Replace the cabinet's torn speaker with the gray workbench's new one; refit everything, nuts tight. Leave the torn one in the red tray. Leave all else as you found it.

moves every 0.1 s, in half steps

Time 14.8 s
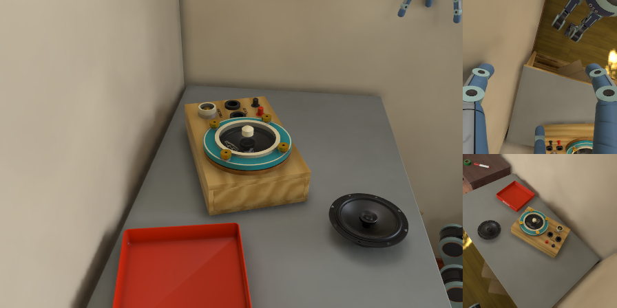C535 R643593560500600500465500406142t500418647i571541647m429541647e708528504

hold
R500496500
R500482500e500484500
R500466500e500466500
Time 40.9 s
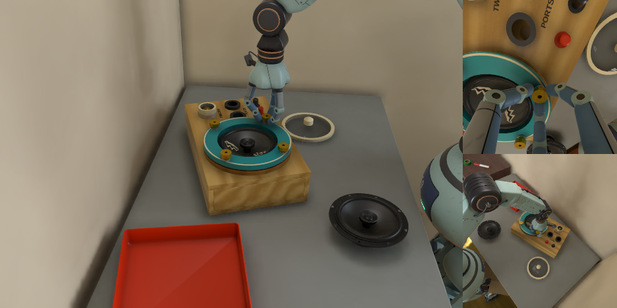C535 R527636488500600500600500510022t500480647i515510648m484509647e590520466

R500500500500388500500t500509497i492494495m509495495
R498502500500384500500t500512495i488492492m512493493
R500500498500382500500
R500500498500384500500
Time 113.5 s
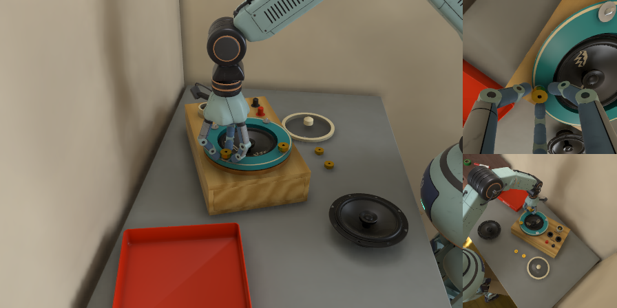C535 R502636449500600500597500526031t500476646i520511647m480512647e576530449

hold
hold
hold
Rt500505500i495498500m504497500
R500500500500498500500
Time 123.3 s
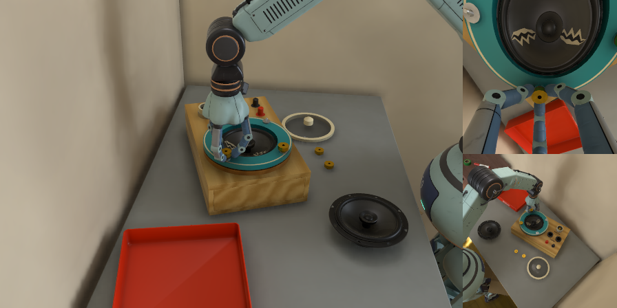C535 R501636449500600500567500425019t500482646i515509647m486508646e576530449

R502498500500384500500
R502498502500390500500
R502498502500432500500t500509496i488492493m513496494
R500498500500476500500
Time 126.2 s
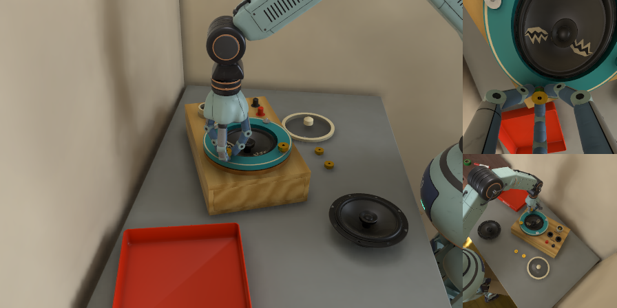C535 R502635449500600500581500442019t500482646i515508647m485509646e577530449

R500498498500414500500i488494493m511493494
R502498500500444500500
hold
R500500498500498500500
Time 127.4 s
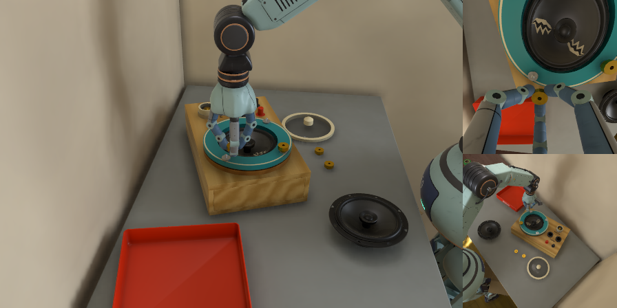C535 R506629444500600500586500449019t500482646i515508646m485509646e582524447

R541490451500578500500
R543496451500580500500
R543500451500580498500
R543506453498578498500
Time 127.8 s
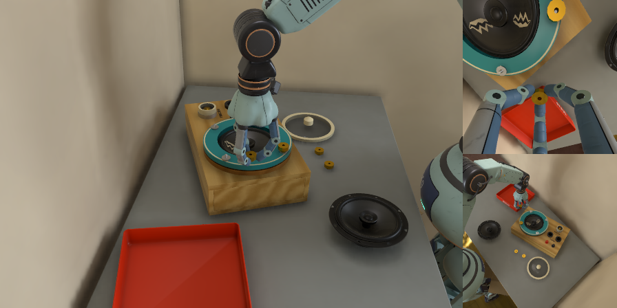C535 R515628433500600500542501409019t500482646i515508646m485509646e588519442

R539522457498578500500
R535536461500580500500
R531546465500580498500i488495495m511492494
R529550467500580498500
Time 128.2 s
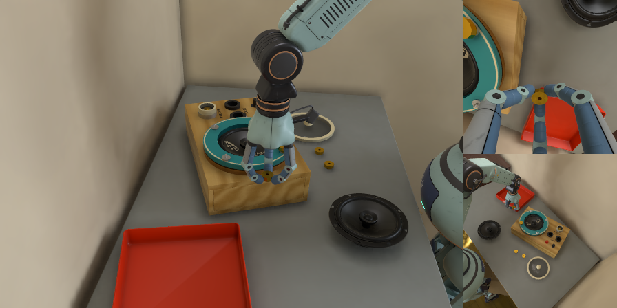C535 R523635424500600500483500401019t500482646i514508646m485509646e589518438

R527550469500580500500
R525552471498580500500
R521556477498578500500
R516560484500580500500
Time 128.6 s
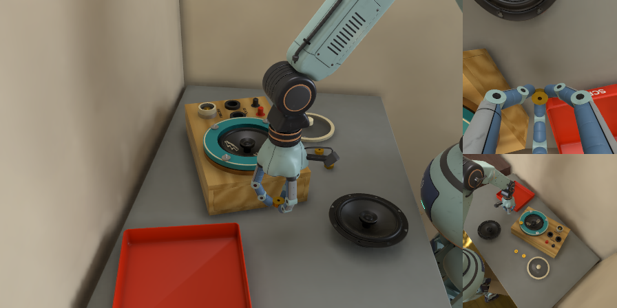C535 R529647418500600500430500428019t500482646i514508646m484509646e586522434

R512562488500580500500
R506562494500578500500
R504558498500572500500
R502554498500564500500
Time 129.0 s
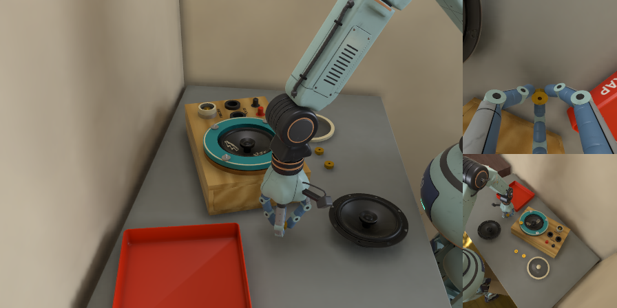C535 R530660416500600500402500479019t500482646i514508646m484509646e579529432

R502540500500538502500
R500526500
R500512500
Ri489493494
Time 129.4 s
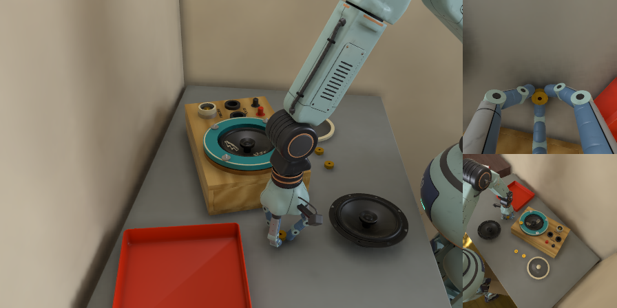C535 R530666416500600500400500496019t500483646i514508646m484509646e576532431

hold
hold
R500500500
hold
hold
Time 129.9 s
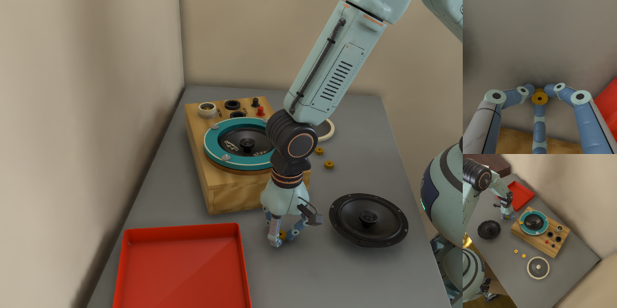C535 R530666416500600500400500496019t500483646i514508646m484509646e576532431

hold
R500502500t500506498i493496497m507496497
R500502500500502500500t500501500i499499500m501499500
Rt500498500i502501500m499501500
R500500500500504500500t500496500i503502500m497501500
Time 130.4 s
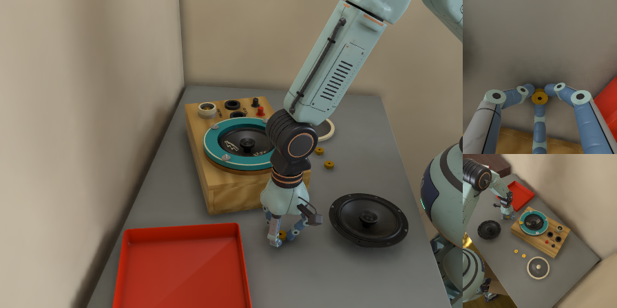C535 R530666416500600500400500497021t500481647i515508647m483510647e576532431

R500486500500522500500t500494500i506504500m495502500
R500464502500544500500t500494500i506504500m495503500
R500438504500572500500t500497500i504502500m497502500
R500420506500596500500m499501500
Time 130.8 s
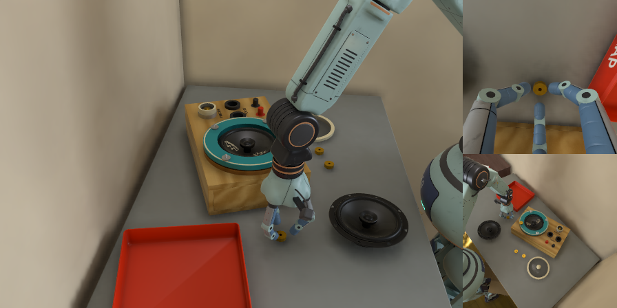C535 R530659416500600500404500529033t500475647i521512646m478512647e580527432

R500414516498608500500
R503416528498610500500
R503422540500608498500
R503424548500610498500
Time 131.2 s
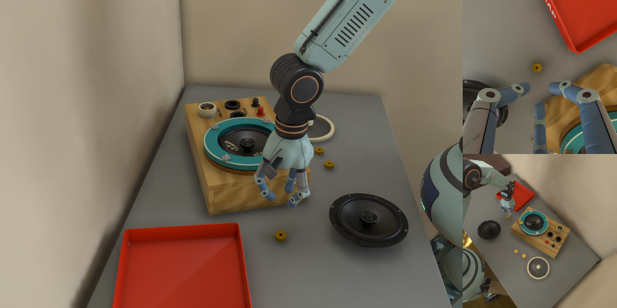C535 R531640422500600500457500590034t500475647i521512647m478512647e591517437

R503432556500610498500
R506442564500610500500
R506466574502606500500
R506486582502608498500
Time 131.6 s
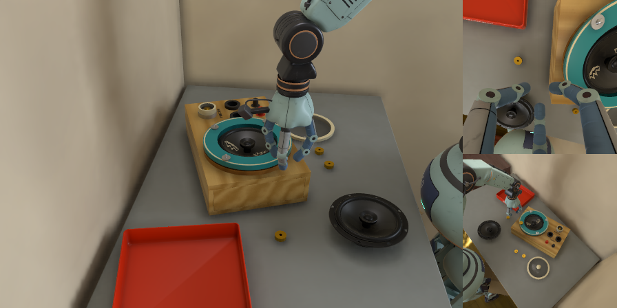C535 R532628436499600500538500593034t500475647i522512647m478512647e599511444

R504502584500606498500
R506510584500604500500
R506512564502580500500
R505510542502554500500
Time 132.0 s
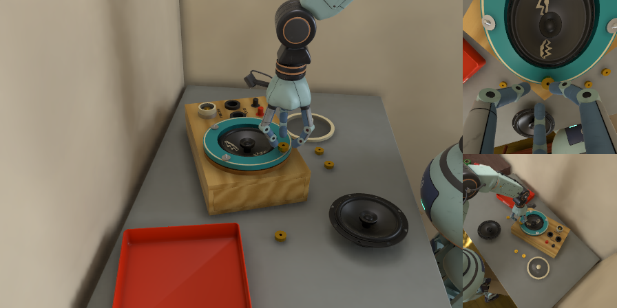C535 R533629453500600499590500543034t500475647i522512647m478512647e599511451

R503506522502528500500
hold
hold
hold
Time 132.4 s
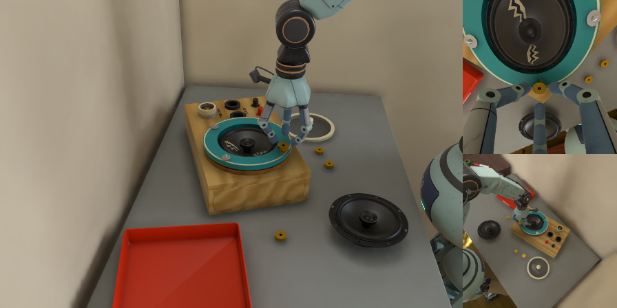C535 R534630456500600500595500531034t500475647i522512647m478512647e599511452

R500514498500510500500
R500528498500520500500
R500530500500522500500
R500526500500518500500
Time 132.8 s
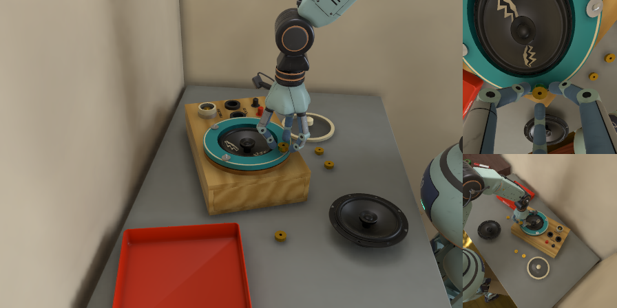C535 R534635456500600500598500520034t500475647i522512647m478512647e597513452

R500516500500512500500
hold
hold
R500500500500498500500t500505500i496498500m504498500
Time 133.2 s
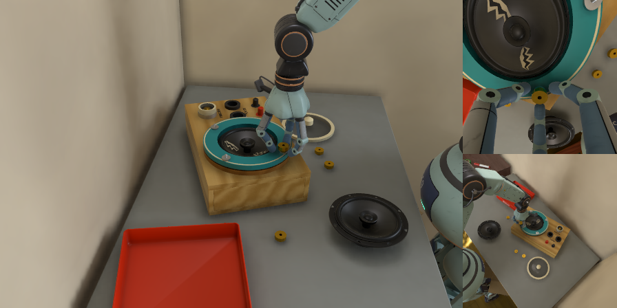C535 R534637456500600500599500514034t500475647i522512647m478512647e595514452

R500500500500496500500
R500500500500492500500t500505500i496498500m504498500
R500500500500482500500t500505500i496498500m504497500
R500500500500444500500t500505500i496498500m504497500
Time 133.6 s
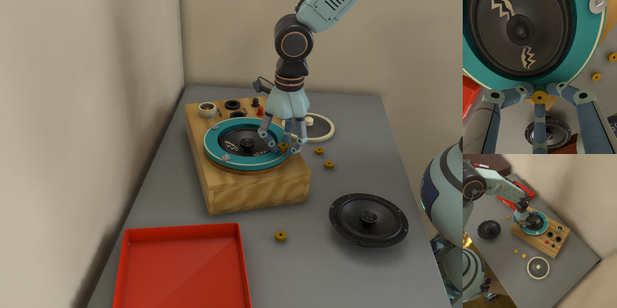C535 R534637456500600500598500522023t500481647i517510647m483510647e595514452

R502500500500404500500t500499500i496498500m505497500
R502500500500384500500t500502499i499499499m502500499
R500500500500382500500t500507497i493496496m508498496
R500500500500384500500t500513495i487492493m513495493
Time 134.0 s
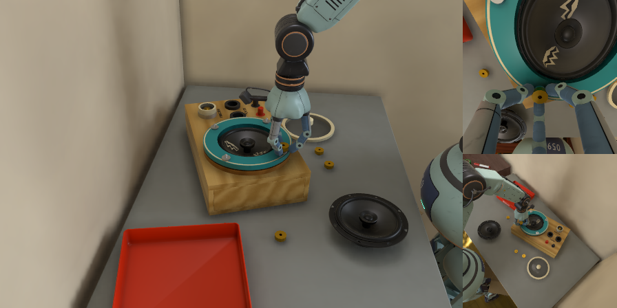C535 R534637456500600500553500585020t500482647i516509647m484508647e595514452

R500500500500382500500t500515493i483490490m517492491
R500500500500384500500
R500498500500382500500t500512494i484489490m516493491
R500498500500384500500
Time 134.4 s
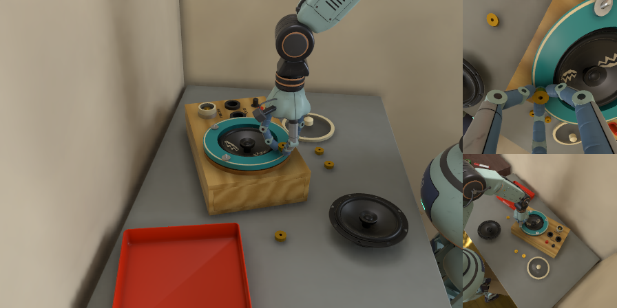C535 R534637456500600500466500594018t500484646i515510646m485507646e595514452

R500498500500384500500i484488490
R500498500500382500500
R500498500500384500500
R500498498500382500500m517494491
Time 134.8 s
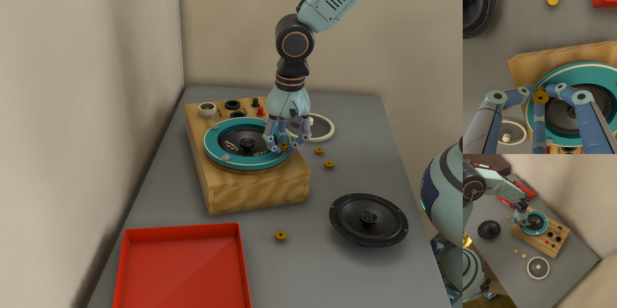C535 R534637456500600500405500533018t500484646i515510646m485507646e595513452

R500498498500384500500
R500498498500384500500
R500498498500380500500
R500498498500384500500
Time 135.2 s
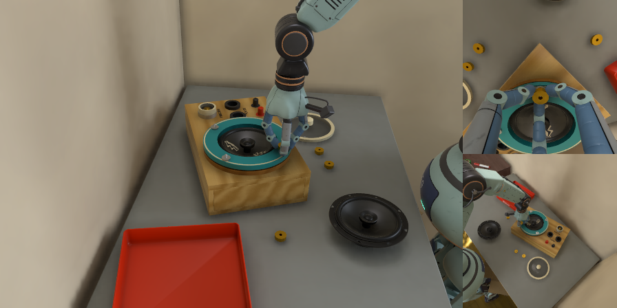C535 R534637456500600500415499447018t500484646i515509646m485507646e595514452

R502498498502382500500
R502498498502382500500
R502498498500382500500
R502498498500384498500i485488490m517495491
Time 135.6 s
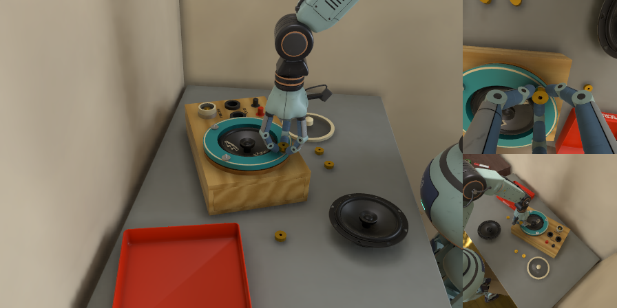C535 R534637456500600500487500401018t500483646i515509646m485507646e595514452

R502498498500382500500
R502498498500380500500
R504498500500382500500
R504498500500384500500
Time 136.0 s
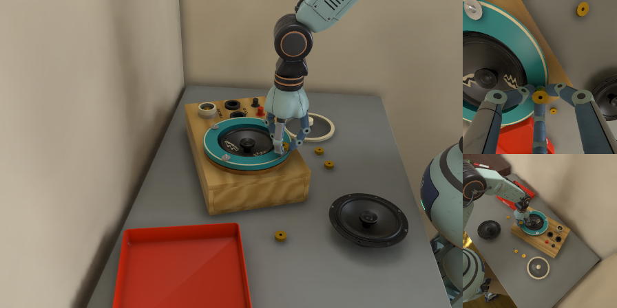C535 R534637456500600500570500428018t500483646i516508646m486508646e595514452

R504498500500390500500
R502498500500434500500
R502498502500476500500
hold
